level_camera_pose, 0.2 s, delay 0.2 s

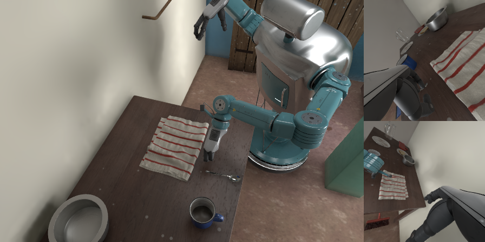R 90 556 884, 0 100 0, -90 0 -43, 96, tips 15 -12 123, 21 106 124, 4 106 125. L 67 860 504, 0 100 0, 36 0 93, 9, tips 18 -30 106, 18 -64 107, 6 -43 75. Camera 903, -4 78 62, 100 5 0
R523639471500600500410500457096t500500500i500500500m500500500 L517715376500600500536500593009t500500500i500500500m500500500

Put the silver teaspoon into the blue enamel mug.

L517715375500600500537500593009t501501500
